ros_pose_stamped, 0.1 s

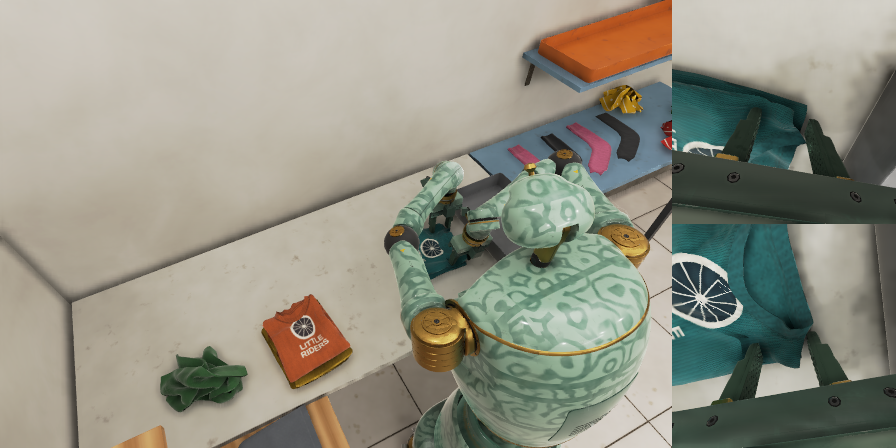R 397 -68 822, 16 6 -99, -6 -100 -7, 49. L 533 -84 824, -10 6 -99, -6 -100 -5, 49. Base. Camera -192 550 1914, 62 -23 -75, -42 -91 -6
right_pose: {position: {x: 0.3974, y: -0.0682, z: 0.8216}, orientation: {x: -0.996, y: 0.034, z: -0.079, w: 0.031}}
right_gripper: {position: 0.0486}
left_pose: {position: {x: 0.5333, y: -0.0839, z: 0.8245}, orientation: {x: -0.998, y: 0.028, z: 0.051, w: 0.028}}
left_gripper: {position: 0.0486}
base: {forward: 0.0000, left: 0.0000, turn_left: 0.000}

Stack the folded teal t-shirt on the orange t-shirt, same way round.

right_pose: {position: {x: 0.3979, y: -0.0683, z: 0.8171}, orientation: {x: -0.996, y: 0.034, z: -0.079, w: 0.031}}
left_pose: {position: {x: 0.5331, y: -0.0833, z: 0.8189}, orientation: {x: -0.998, y: 0.028, z: 0.051, w: 0.028}}
base: {forward: 0.0000, left: 0.0001, turn_left: 0.000}
